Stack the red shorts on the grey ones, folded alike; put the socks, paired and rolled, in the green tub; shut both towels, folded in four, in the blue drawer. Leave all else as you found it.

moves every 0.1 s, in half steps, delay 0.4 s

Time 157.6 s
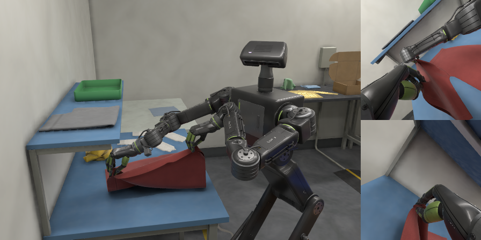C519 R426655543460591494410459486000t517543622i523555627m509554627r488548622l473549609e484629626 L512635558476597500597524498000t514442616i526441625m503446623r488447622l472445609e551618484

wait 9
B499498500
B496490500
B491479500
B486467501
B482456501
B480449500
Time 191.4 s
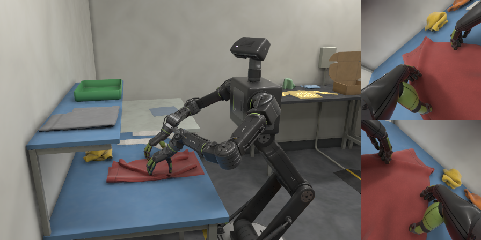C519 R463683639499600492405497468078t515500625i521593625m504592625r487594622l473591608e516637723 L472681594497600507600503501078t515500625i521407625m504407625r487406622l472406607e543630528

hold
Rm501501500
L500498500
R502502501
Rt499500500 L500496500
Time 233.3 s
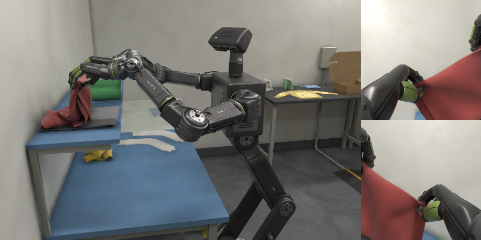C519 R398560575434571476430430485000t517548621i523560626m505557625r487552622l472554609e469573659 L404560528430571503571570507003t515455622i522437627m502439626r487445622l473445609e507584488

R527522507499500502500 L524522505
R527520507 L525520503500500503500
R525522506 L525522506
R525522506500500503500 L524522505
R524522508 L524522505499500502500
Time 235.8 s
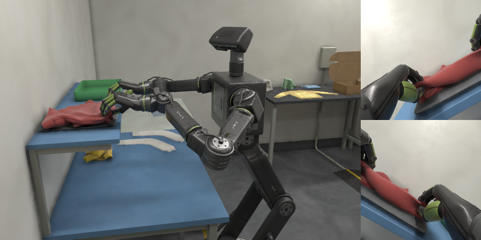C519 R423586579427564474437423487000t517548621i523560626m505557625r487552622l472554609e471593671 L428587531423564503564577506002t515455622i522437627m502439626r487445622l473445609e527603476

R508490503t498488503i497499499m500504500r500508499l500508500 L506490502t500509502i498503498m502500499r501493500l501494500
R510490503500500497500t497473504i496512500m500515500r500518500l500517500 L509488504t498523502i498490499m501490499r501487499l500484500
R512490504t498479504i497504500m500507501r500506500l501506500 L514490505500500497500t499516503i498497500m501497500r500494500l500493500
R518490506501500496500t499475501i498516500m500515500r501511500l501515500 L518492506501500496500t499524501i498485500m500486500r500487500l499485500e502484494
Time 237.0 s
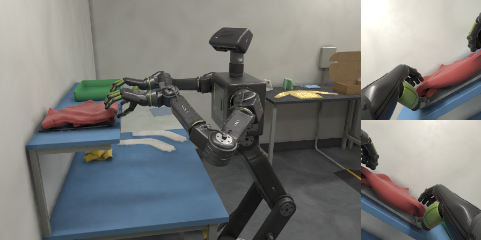C519 R430583580431568475433427486042t515518625i521575626m504575625r487576622l472577609e470589670 L435584532427568503568573507043t515482624i521425626m504424625r488424622l473422609e528599474

R523496506 L523496506501500496500m500499500l500499500
R515496503501500498500 L514496505
hold
hold
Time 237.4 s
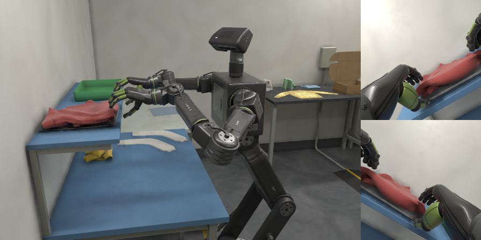C519 R434583580433570475431429486048t515515624i521579626m504579625r487579622l472581609e470588670 L440584533428570503570571507050t515486624i521421626m504421625r488421622l472418609e530597473

hold
hold
L503498502
R502498504
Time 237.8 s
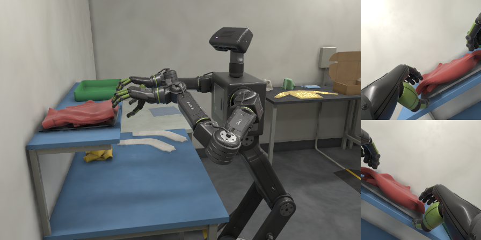C519 R437583581434571476430430485052t515513624i521580625m504580625r487580622l472583609e470588669 L442584533430571504571570507051t515486624i521420626m504420625r488419622l472417609e531597472

R500498503
hold
hold
hold
R532486511503500490500t500496500i500505500m500505500r500505500l500504500 L531484505498502489500t500505500i500495500m500496500r500496500l500496500
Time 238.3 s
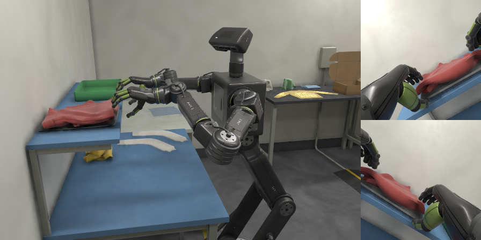C519 R437583581434571476430430485052t515513624i521580625m504580625r487580622l472583609e470588669 L442584533430571504571570507051t515486624i521420626m504420625r488419622l472417609e531597472

R560472519508500479500t500495500i500506500m500506500r500506500l500505500e498464486 L560470506496504478500t500506500i500494500m500495500r500495500l500495500
R568464522509500477500t501493500i500508500m500508500r500508500l501505500e498454486 L567462506497504473500t500508500i500492500m500492500r500492500l501495500
R556466521509500477500i500504500m500504500l500504499e501446491 L556462504497504473500i500496500m500495500r500495500l500496500
R542466523510500475500t500495500i500504500m500504500r500504500e506438502 L545460503497506473500t501504500i500496500m500496500r500496500l501498500
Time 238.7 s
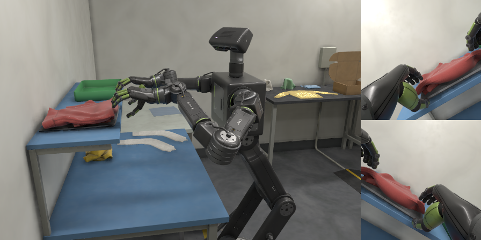C519 R437583581435572476429431485052t515513624i521580626m504580625r487581622l472583609e470588669 L443584533431572504572569507052t515486624i521420626m504420625r488419622l472417609e531597472

R533466526510500475500t500496500i500503500m500503500r500503500l500503499e510436510 L536458504497506473500t501504500i500497500m500497500r500497500l500496499
R530466527509498477500e514440518 L532456503494504474500m500497500
R526464529509498477500t500497500i500503500m500503500r500503500l499506498e518442520 L532454503494504474500t500503500i500497500m500497500r500497500l499497499
R525464530509496477500e521446522 L529454504496504475500
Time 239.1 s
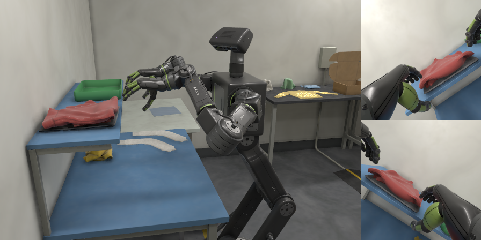C519 R450577585447582481420444481066t515507625i521588626m504588625r487588622l473590609e469579667 L455577533444583504583556504066t514494624i521412626m504412625r488412622l473411609e531588471

R519462531511496478500t500497500i500503500m500503500r500503500l500503499e522450524 L525452503496506475500t500502500i500497500m500497500r500497500l500498499
R511462533510498480500e524454525 L516450502494506474500m500498500e478444524
R505464531507498480500t500499500i500501500m500501500e522462524 L510452500496504475500e488440521
R502478521505498486500e514478515 L506468502498502486500t500501500e495462514
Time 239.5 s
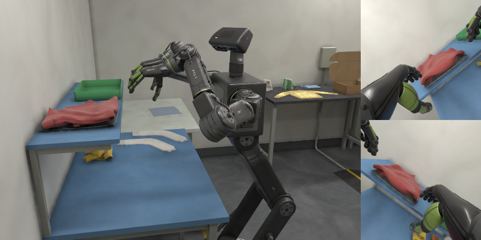C519 R457570591465593488410463476074t515502625i521591626m504591625r487592622l472593608e472565670 L464568533464593503593536499074t515498624i521409626m504409625r487408622l472407608e526578474

R501492508
Ll499497499
R503498500 L503498500500500500500
hold
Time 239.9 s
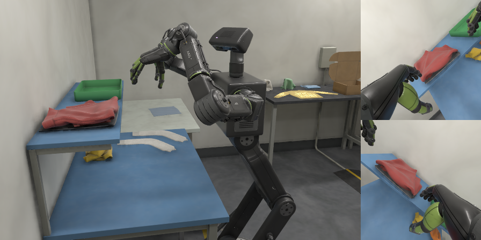C519 R460563598479598494406478472078t515500625i521593626m504593625r487594622l472595607e478555675 L467558533482598501598518494078t515499624i521407626m504407625r487406622l473408608e522567478

hold
hold
L502498504
L499498504
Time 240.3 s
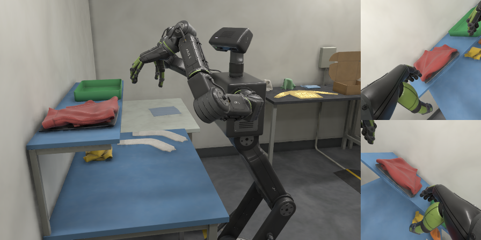C519 R460563598480598494406479472078t515500625i521593626m504593625r487594622l472595607e478554676 L467558533483598501598517494078t515500624i521407626m504407625r487406622l472406607e522565479

hold
hold
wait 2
Lt516493501i501491498m500496500
Lt545466495i502476492m500485500r499490499l499497499
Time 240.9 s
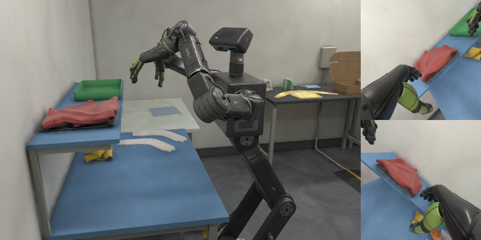C519 R460563598480598494406479472078t515500625i521593626m504593625r487594622l472595607e478554676 L467558533483598501598518494078t515500624i521407626m504407625r487406622l472405607e522565479

Lt557439478i504465484m500464495r498476495l495489494
Lt539421460i505460474m500448480r496458482l492482488
Lt502425454i504473480m500458478r496462479l490476481
Li502485487r497479487l492480482
Lt483477485i501495495m500492491r499491492l495488487
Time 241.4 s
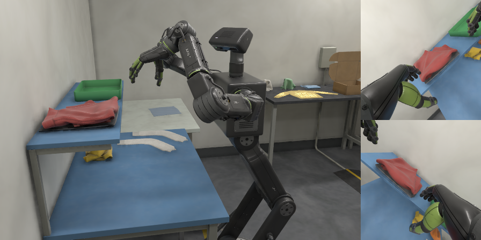C519 R460563598480598494406479472078t515500625i521593626m504593625r487594622l472595607e478554676 L467558533482598501598518494075t545484625i522391622m504397626r487401622l472404607e522565479

Lt490492496r499495495
Lt494497499i500500499
Rt517507501i501509498m500504500 Lt496498500r500497497
Rt545534495i502525492m500515500r499510499l499502499
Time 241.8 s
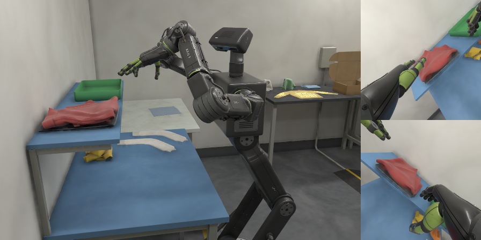C519 R460563598480598494406479472078t515500625i521593626m504593625r487594622l472595607e478554676 L467558533483598501598518494033t564401577i527357598m504349605r483360603l462382591e522565479

Rt557561478i504535484m500536495r498524495l496507497 Lt498499500i500501500
Rt539579459i505540474m500552480r496542482l491519488 Lt498499500i500501500
Rt501575454m501543478r496538479l489526480 Lt499500500i500497496
Rm501523483r498521487l492519484
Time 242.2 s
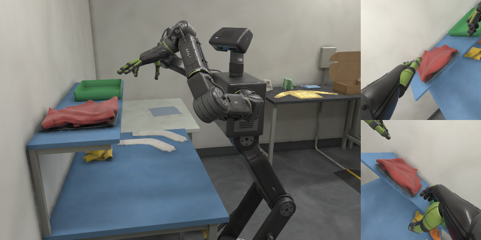C519 R460563598480598494406479472078t523503625i521598625m504595625r487594622l472595607e478554676 L467558533482598501598518494029t556397575i527359600m504347602r482356598l461380589e522565479

R503498502t483523485i501505495m500508492r499509492
Rt490508495r499505495 Lt501500500
R500500500499500502500t495503499 L500500503
R486506485498498506500i500501499l499504495e503494502 L486510505500502507500
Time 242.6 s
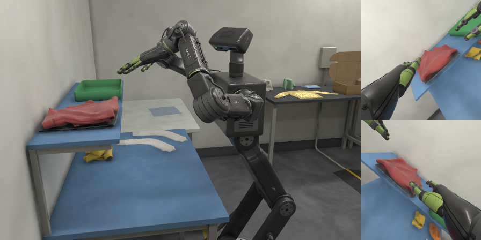C519 R460563598480598494406479472041t571589583i526641600m504649607r483638604l463615595e478554676 L467558533482598501598518494027t554396575i526361602m504347602r483355598l461380589e522565479

R469514468495494511500i500501498r500501499l499504495e501496498 L470524508501502513500
R464518461495494514500 L463530508501502516500t501500500
R464522461495494514500 L461532506503504517500
R463524466495494514500i500501498 L461534506503504517500t501500500
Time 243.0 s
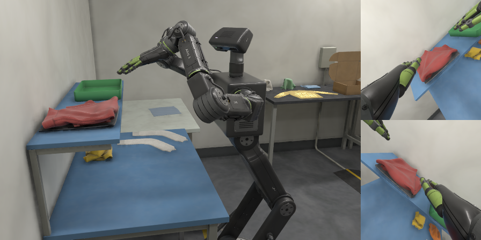C519 R459563597479598494407478472030t557603574i527644597m504653602r482644598l461619590e478554676 L467558533482598501598518494028t556396575i526360601m504347602r483355598l461380589e522565479

R465526470494494515500i500501498 L464534506500502517500t497499500
R466528475494494515500 L466532505500502517500
R468530479495492514500e485542497 L466534505503504517500t501500500
R466530483493492513500 L464536501503504517500t501500500
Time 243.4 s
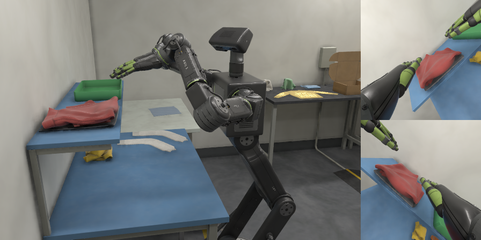C519 R450567588470595489411469468029t556604575i527642598m504653602r482645598l461620589e477555674 L457565535471596503595530492028t557397575i526359601m504347602r483355598l461380589e522571477

R463532486492494514500 L463536500501502516500
R464532491495496514500 L464536499501502516500t501500500
R465532494496496509500 L465536497501502513500
R461536496496498505500 L464538496
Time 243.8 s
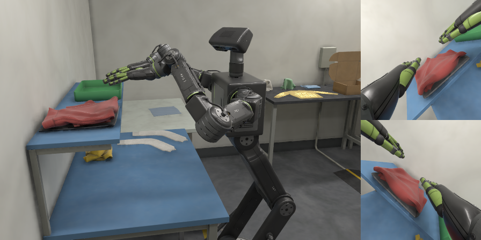C519 R442574582461591484416458465029t556604575i527641600m504653602r482645598l461620589e474562673 L449573535459591505591541490028t556396575i526359601m504347602r483355598l461380589e523579475

R458540497 L459538495t499500500
R468542497 L467540498t498499500
R481546499e497526500 L478544499
R494550501e499522504 L491548499t499500500
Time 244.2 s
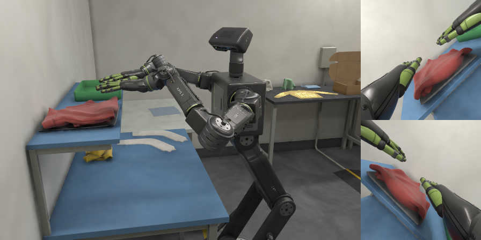C519 R434580579455587480421451464028t556604575i526641600m504653602r482645598l461620589e472570674 L441580534451587506586549489028t557397574i526359601m504347602r483355598l461380589e525587474

R500552503e499528504 L500550500i500501500
R503550502 L503552502t501500500i500497496
R503544502 L502552504t500499500e514518495
R500526503 L500530503i501495494e511510495
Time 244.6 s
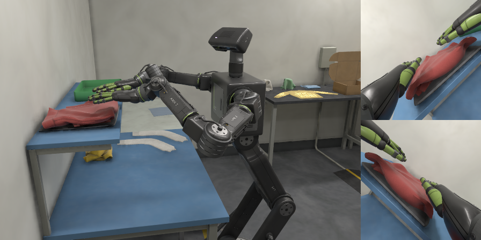C519 R426591578455587479421450464028t556604575i526641600m504653602r482645598l461620589e471577674 L433591533451587506586550489028t556396575i526359601m504347602r483355598l461380589e524592475

L502508501
Lt496498500i501500500l499498497
Ri500503496 L503498502500500500500t493498500i500500499
Ri500504495 Lt495499500i500499498
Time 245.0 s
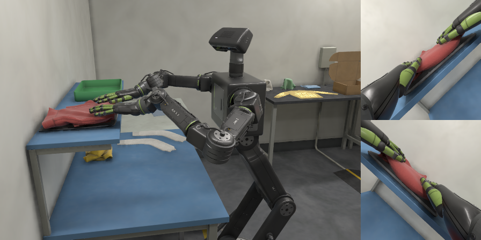C519 R427602578455587479421450464028t556604575i527641600m504653602r482645598l461620589e471583675 L433603533450587506586550489028t557396574i526360601m504347602r483355598l461380589e527597474

R503498502i500504494 L500500503t501501500i500499497
R503502502i501504494 L500504503t505502500i501494491
R502506501i500502497 L502506501i501494490
R500506503i500501498 L502504501t504501501i501494489
